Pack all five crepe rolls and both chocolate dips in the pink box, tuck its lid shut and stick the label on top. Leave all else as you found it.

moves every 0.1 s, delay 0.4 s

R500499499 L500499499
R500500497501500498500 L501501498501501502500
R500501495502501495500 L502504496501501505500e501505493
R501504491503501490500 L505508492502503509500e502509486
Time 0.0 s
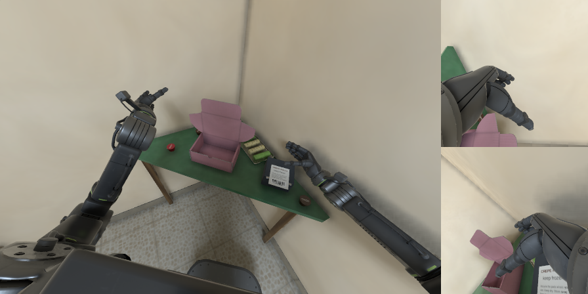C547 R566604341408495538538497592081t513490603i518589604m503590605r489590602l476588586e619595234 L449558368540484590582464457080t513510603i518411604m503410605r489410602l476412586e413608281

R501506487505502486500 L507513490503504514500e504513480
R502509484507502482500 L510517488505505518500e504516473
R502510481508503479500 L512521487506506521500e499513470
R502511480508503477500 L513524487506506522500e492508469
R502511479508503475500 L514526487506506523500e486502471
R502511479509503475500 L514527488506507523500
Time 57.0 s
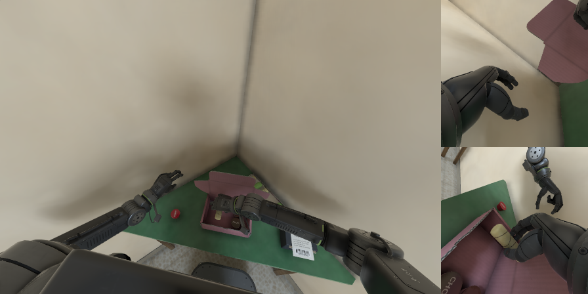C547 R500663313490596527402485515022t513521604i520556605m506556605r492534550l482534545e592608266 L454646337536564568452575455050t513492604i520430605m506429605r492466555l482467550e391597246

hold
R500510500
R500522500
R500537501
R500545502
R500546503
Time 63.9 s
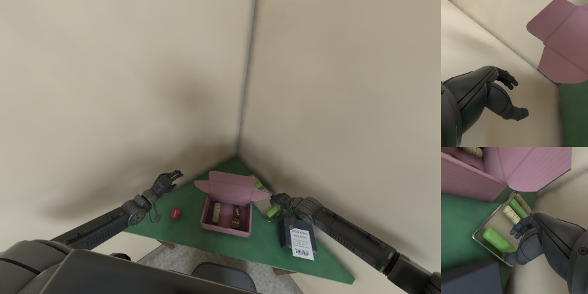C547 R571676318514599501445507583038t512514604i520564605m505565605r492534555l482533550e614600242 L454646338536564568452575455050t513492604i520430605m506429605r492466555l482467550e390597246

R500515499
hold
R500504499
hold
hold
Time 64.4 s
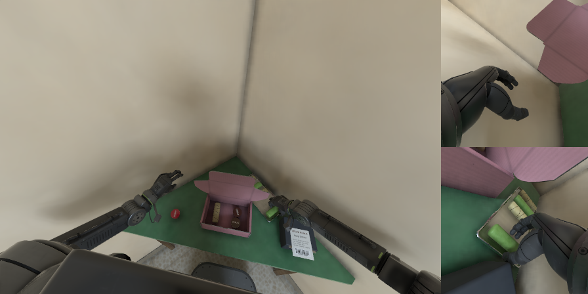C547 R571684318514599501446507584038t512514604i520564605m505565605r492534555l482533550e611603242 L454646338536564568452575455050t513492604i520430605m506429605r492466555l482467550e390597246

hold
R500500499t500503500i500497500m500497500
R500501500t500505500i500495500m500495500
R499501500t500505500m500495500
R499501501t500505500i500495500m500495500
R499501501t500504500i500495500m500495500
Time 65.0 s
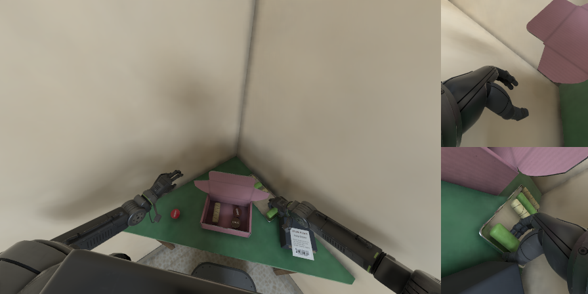C547 R571686318514599501446507584038t512514604i520564605m505565605r492534555l482533550e610604243 L454646338536564568452575455050t513492604i520430605m506429605r492466555l482467550e390597246

R499501502t500504500i500495500m500495500
R499500501t500502500i499499500m500499500
R499499501t501507499i499499500m500498499r500500499l500500499
R499494500t501508498i499499499r500500497l500500498
R499488500t501510498i500497499m500497499
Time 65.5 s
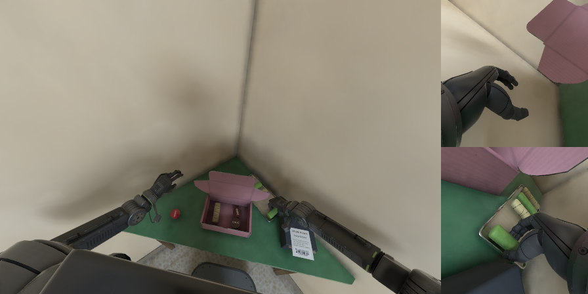C547 R571686319514599501446507584027t512518605i520557606m505558606r492534555l482533550e610604243 L454646338536564568452575455050t513492604i520430605m506429605r492466555l482467550e390597246

R500480500t501508498l501500498
R500474499i500496499m500496499r500500498l501500498
R501466496501499500500t500506499r500500498
R500460492503498501500l500501498
R500452483508494503500
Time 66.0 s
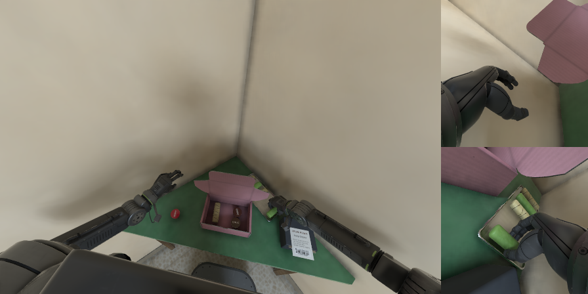C547 R570684319514599501446507584024t513521604i520557605m505557606r492534552l482533548e611604243 L454646338536564568452575455050t513492604i520430605m506429605r492466555l482467550e390597246

R496448474512490505500
R488450466514486506500r500501499
R476459463513483506500
R459474466510480505500
R445489473505478503500
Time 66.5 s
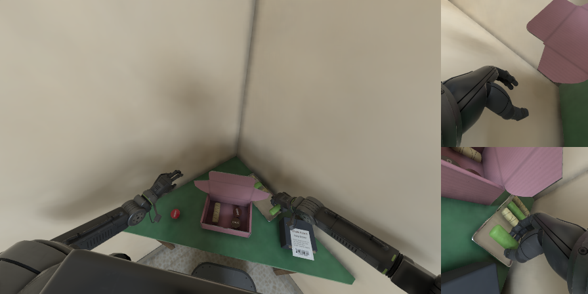C547 R570669317512599506443502582023t513521604i520556605m505556605r492534550l482534545e619596237 L454646338536564568452575455050t513492604i520430605m506429605r492466555l482467550e390597246

R435501483501478501500
R431507492498478500500
R430510501497478501500
R430509507497477501500
R430507512498476502500
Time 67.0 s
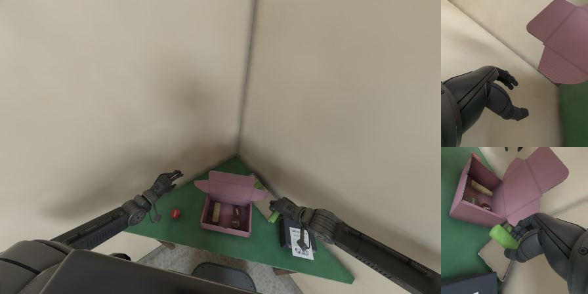C546 R557657305502598522425487565022t513521604i520556605m505556605r492535550l482534545e621592232 L454646338536564569452575455050t513492604i520430605m506429605r492466555l482467550e390597247

R432506516498476503500e464513561
R438505518498478503500
R446504518499480503500
R459505515499485503500
R471505511500489503500
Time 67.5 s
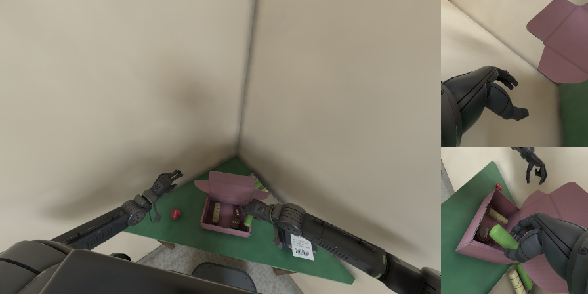C547 R529661307495598518409488539022t513521604i520556605m505556605r492535550l482534545e609602251 L454646338535564568452575455050t513492604i520430605m506429605r492466555l482467550e390597246

R484504506
hold
hold
hold
hold
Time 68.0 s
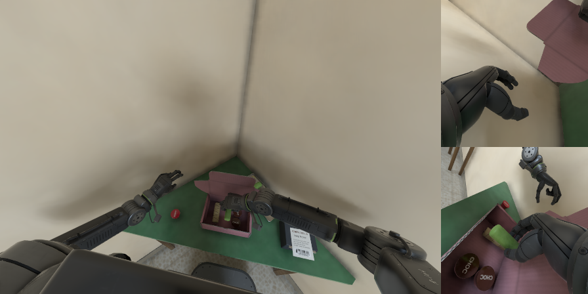C547 R510663312488598515403485517022t513521604i520556605m505556605r492535550l482534545e598603266 L454646337536564568452575455050t513492604i520430605m506429605r492466555l482467550e391597246

R500510499
R500522500
R500536500
R499544501
R499546501
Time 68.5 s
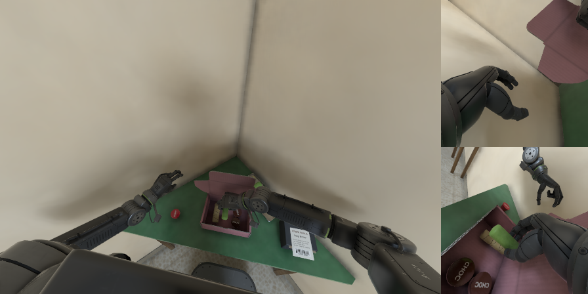C547 R509664313487598515403484516022t513521604i520556605m505556605r492535550l482534545e597604266 L454646338536564568452575455050t513492604i520430605m506429605r492466555l482467550e391597246

R499542501
R500532500
R501521500
R500511499
R501505499
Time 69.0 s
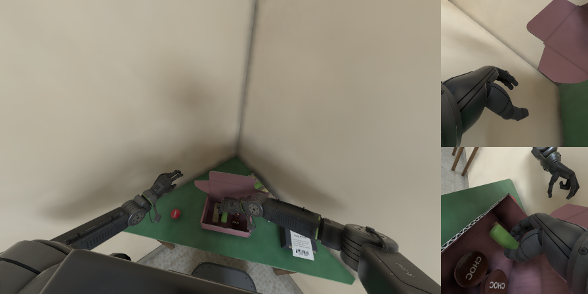C547 R508680314486598514403484516022t513521604i520556605m505556605r492535550l482534545e591608267 L454646338536564568452575455050t513492604i520430605m506429605r492466555l482467550e391597246

hold
hold
hold
R500499499t499504499i500498500
R500498499t500501500i500499500m500499500
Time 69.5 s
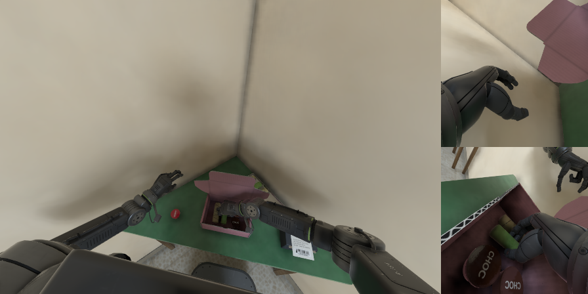C547 R508686314487598515403484516022t513521604i520556605m505556605r492535550l482534545e588610267 L454646338536564568452575455050t513492604i520430605m506429605r492466555l482467550e391597246

Rt500499500i500501500m500501500
R501496499t500499500i500502500m500502500
R501491499t500498500i500503500m500502500
R501484498t500498500i500503500m500503500
R502475498t500494500i500506500m500507500r500500501l500500501
R503467497r500499502
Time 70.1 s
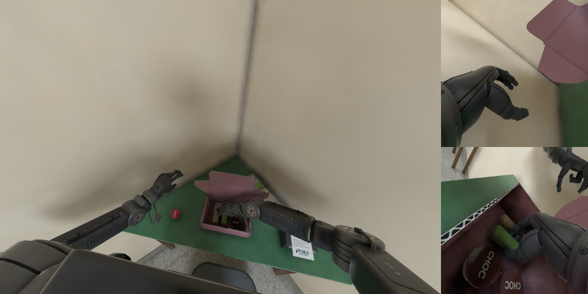C547 R508686314487598515403484516024t512520605i520556605m505557606r492535550l482534545e588610267 L454646338536564568452575455050t513492604i520430605m506429605r492466555l482467550e391597246

R509460493499503501500i500504500r500499504l500500502
R516457489497507502500r500499504l500500502
R528460483495513503500l500500502
R538466478493518505500
R547473475493522505500r500500501l500500501
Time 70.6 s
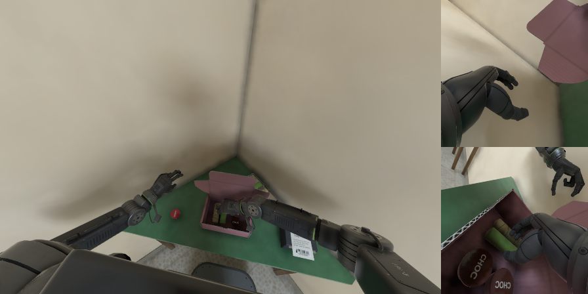C547 R509678314487598515403485516036t512515604i520563605m505564606r492534551l482534546e593607266 L454646338536564568452575455050t513492604i520430605m506429605r492466555l482467550e391597246

R552479475494524506500l500499502
R556484478496525505500
R559488481498525505500
R563491486502525504500
R566494491505524503500
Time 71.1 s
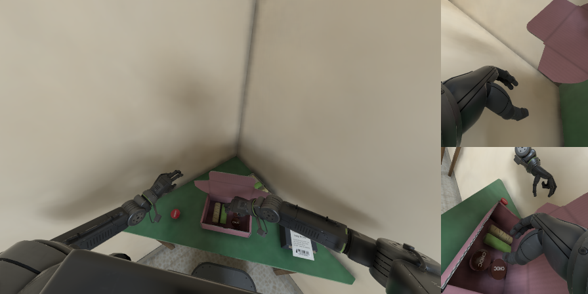C547 R521664307485598511409482537038t512514604i520564605m505565606r492534555l482534548e609603251 L454646338536564568452575455050t513492604i520430605m506429605r492466555l482467550e390597246

R568497499509523501500
R567499507513521499500
R563505520514519496500
R555510533514517494500
R538517547509514493500
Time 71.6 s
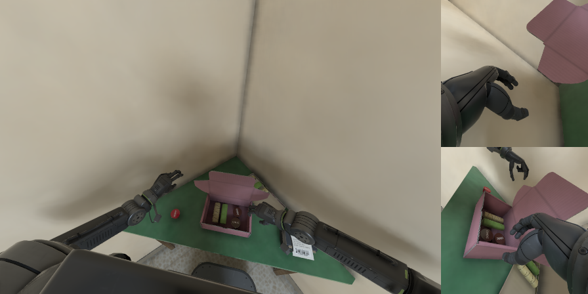C546 R545659302483597517428476565038t512514604i520564605m505565606r492534555l482533550e620595230 L454646338536564568452575455050t513492604i520430605m506429605r492466555l482467550e390597246

R519522557504511493500
R497526562497507493500
R482528562491503495500
R474526555489500496500
R473523545489499497500
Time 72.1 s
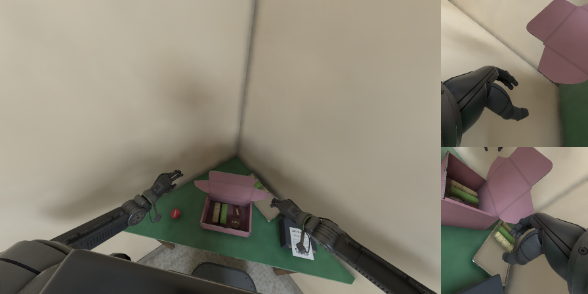C546 R566662314494593535443468576038t512514604i520564605m505565606r492534555l482533550e617599225 L454646338536564569452575455050t513492604i520430605m506429605r492466555l482467550e390597247

R477518532491499498500
R484514520493499499500
R491508510496499499500
R496504504
R499501501
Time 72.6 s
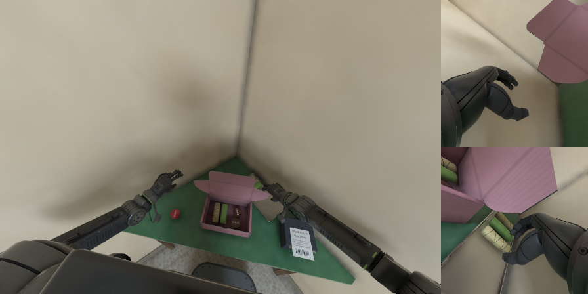C547 R560673335501597524444480581038t512514604i520564605m505565606r492534555l482533550e606606248 L454646338536564568452575455050t513492604i520430605m506429605r492466555l482467550e390597246

hold
hold
R500508499
R500515499500499500500
R499522499
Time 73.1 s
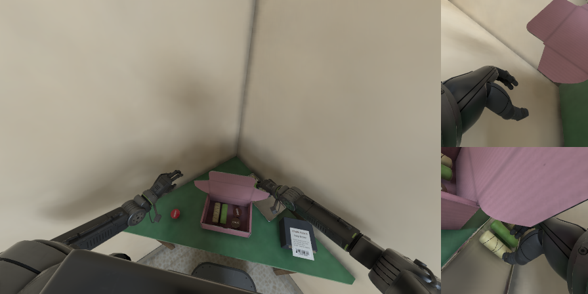C547 R557676339501598520443485581038t512514604i520564605m505565606r492534555l482533550e603607253 L454646338536564568452575455050t513492604i520430605m506429605r492466555l482467550e390597246

R500523499
R500520499
R500515498
hold
hold
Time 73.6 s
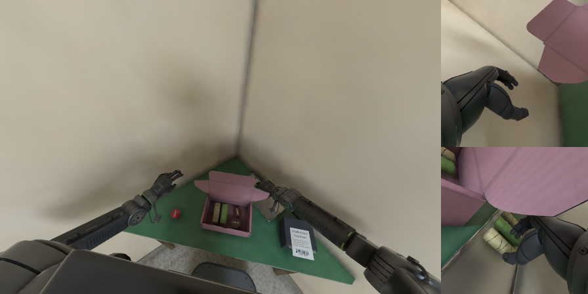C547 R556682339501598519443485580038t512514604i520564605m505565606r492534555l482533550e601608254 L454646338536564568452575455050t513492604i520430605m506429605r492466555l482467550e390597246

hold
R500500499
hold
hold
Rt500505500i500495500m500494500
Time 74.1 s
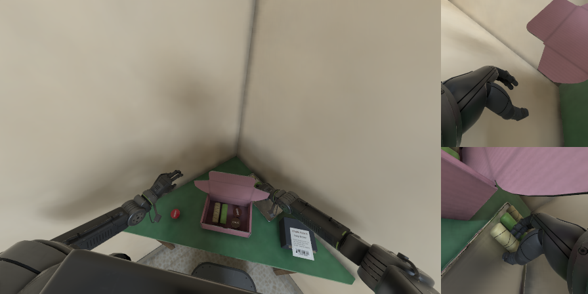C547 R556686339501598519443485580038t512514604i520564605m505565606r492534555l482533550e599609255 L454646338536564568452575455050t513492604i520430605m506429605r492466555l482467550e390597246

R500500500
R500501500t500505500i500495500m500494500
Rt500504500i500495500m500494500
R500502499t500504500i500495500m500494500
Rt500499500i500495500m500499500
R500501499t501504500i499499500m500498499
R500499499t501507498i499499499m500497498r500500498l501500498
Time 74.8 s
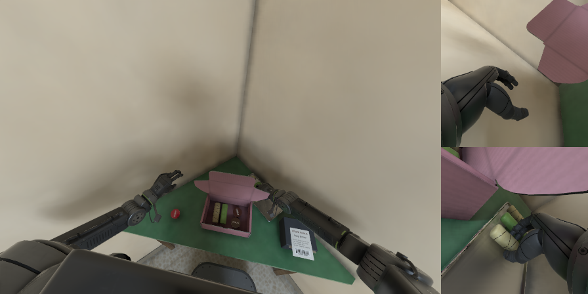C547 R556686339501598519443485580028t512518605i520559605m505558606r492534555l482533550e599609255 L454646338536564568452575455050t513492604i520430605m506429605r492466555l482467550e390597246

R501494499
R501488500t501508498i500497499m500496499r500500497
R501480500l500500498
R501475498t500506499r500500498l500500498
R505472489502500502500m500496499r500501498
R511473479503500504500
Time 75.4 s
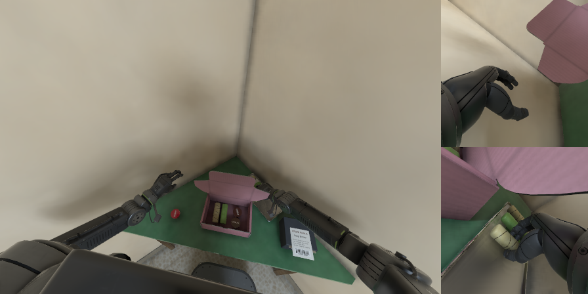C547 R556686339501598519443485580024t513520604i520557605m505557605r492534553l482533548e600609255 L454646338536564568452575455050t513492604i520430605m506429605r492466555l482467550e390597246

R519473464504500506500
R524472453505500507500r499501499l500501499
R525470445506499508500
R522470440506498509500
R512471439506495508500
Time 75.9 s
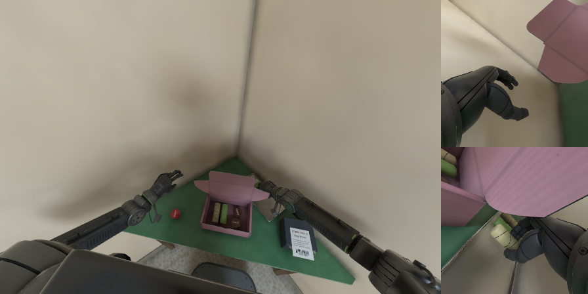C547 R558676336499598521443482580023t513521604i520556605m505556605r492534551l482533546e607606248 L454646337536564568452575455050t513492604i520430605m506429605r492466555l482467550e391597246

R499473440505492507500
R477478451503487503500
R457483464500483500500
R442490480498480497500
R435495492497479494500
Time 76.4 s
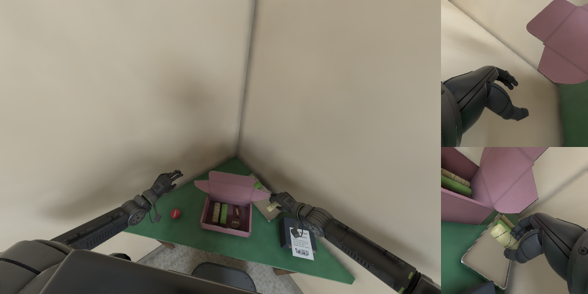C546 R566665315489595529443470577022t513521604i520556605m505555605r491535550l482534545e620594227 L454646338536564568452575455050t513492604i520430605m506429605r492466555l482467550e390597246

R432499502497479493500
R430501508496479492500
R431502512496479491500
R431502514496478490500
R433501516497478490500
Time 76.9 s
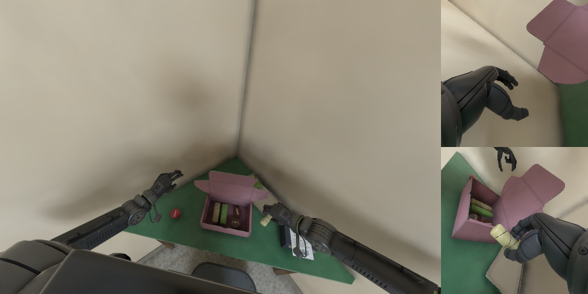C546 R548660304485596525427472562022t513521604i520556605m505555605r491535550l482534545e619596233 L454646338536564568452575455050t513492604i520430605m506429605r492466555l482467550e390597247

R435502517498478491500
R442502516498479492500
R450503515498482493500
R463504511499486494500
R475505508499490496500t499505499
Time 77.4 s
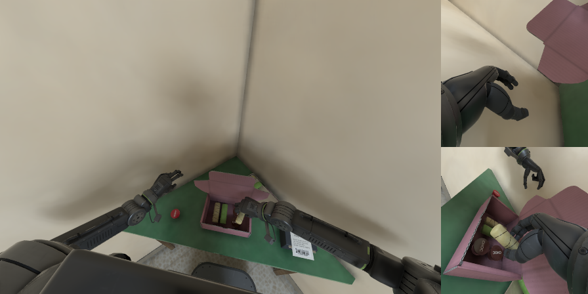C547 R521661309491598516409485539022t513521604i520556605m505555605r491535550l482534545e604604256 L454646338535564568452575455050t513492604i520430605m506429605r492466555l482467550e390597246

R486504504
R494502502500497499500
hold
R500500499
hold
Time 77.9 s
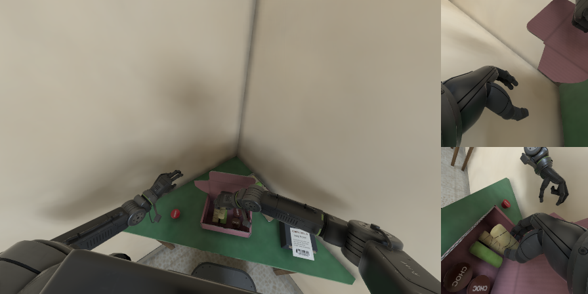C547 R504663314497599513402494518022t512521604i520556605m505555605r491535550l482534545e591605270 L454646337536564568452575455050t513492604i520430605m506429605r492466555l482467550e391597246

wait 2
R501512499500506500500
R501526500500510500500
R500541500500510500500
R500546500
R500540500
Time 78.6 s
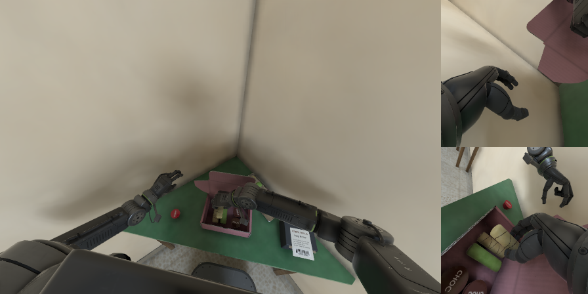C547 R503664314497599513402495517022t512521604i520556605m505555605r491535550l482534545e590605270 L454646337536564568452575455050t513492604i520430605m506429605r492466555l482467550e391597246

R501528500
R501515500
hold
hold
hold
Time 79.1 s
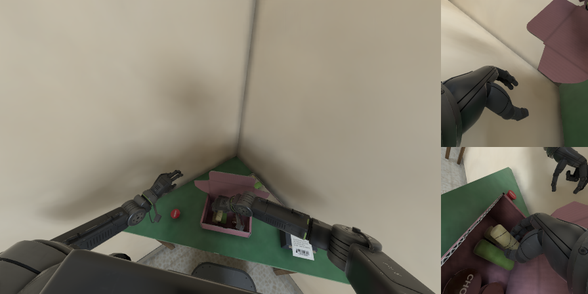C547 R503679315498599513404495526022t512521604i520556605m505555605r491535550l482534545e585611267 L454646338536564568452575455050t513492604i520430605m506429605r492466555l482467550e391597246

hold
Rt501503500i500499500m500498500
R501499499t501500500i500501500m500499500
Rt500499500m500501500
R501497499t500498500i500502500m500502500
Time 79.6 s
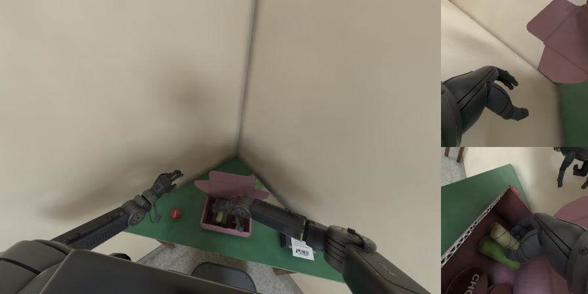C547 R503682315498599513404495526022t511521604i520555605m505555605r491535550l482534545e584612267 L454646338536564568452575455050t513492604i520430605m506429605r492466555l482467550e391597246

R501492498t500498500i500503500m500503500
R501484498t500497500i500503500m500503500
R501475498t500495500i500506500m500507499r500500502l500500501
R501466498t501496500i500506500l500499503
R499457497m500505500e514489505
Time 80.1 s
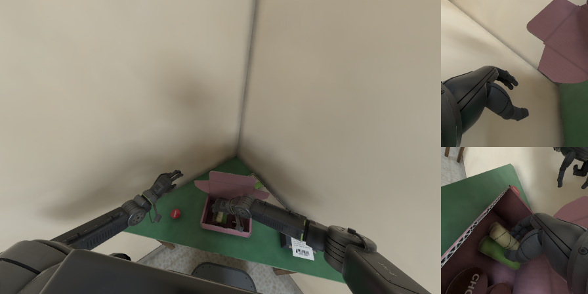C547 R503681315499599513404495526026t511519604i520557605m505557606r491535550l482534545e584611267 L454646338536564568452575455050t513492604i520430605m506429605r492466555l482467550e391597246

R499449497501501500500r500500502e515487506
R497440497502501501500l500500501
R495433497503502501500r500500502l501500501
R493429498504503501500l501500501
R492427500504504500500
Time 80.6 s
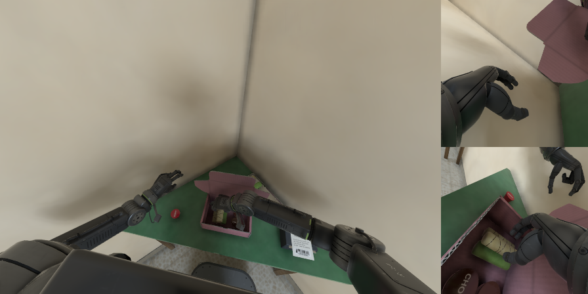C547 R503670314499599513404495526038t512514604i520564605m505564605r491535552l482533548e589608268 L454646338536564568452575455050t513492604i520430605m506429605r492466555l482467550e391597246

R492426503505505500500r500500501l500500501
R492426506504506500500
R493427512504507500500r500499501
R495431519503508499500e487473533
R500441533501511497500e490459539
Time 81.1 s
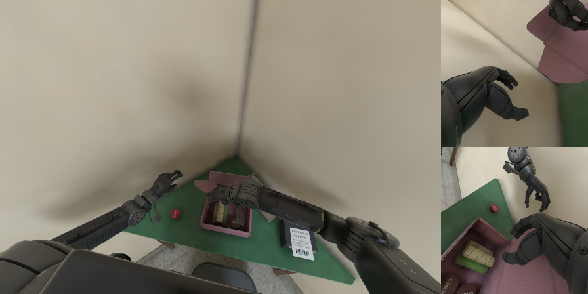C547 R500643314498598518405493530038t512514604i520564605m505565605r491535554l482533549e592603272 L454646338536564568452575455050t513492604i520430605m506429605r492466555l482467550e391597246

R505455546498513496500e492448541
R512477558495515495500e492454534
R519498564493515495500e490468524
R524516563491515495500
R527529560491514495500
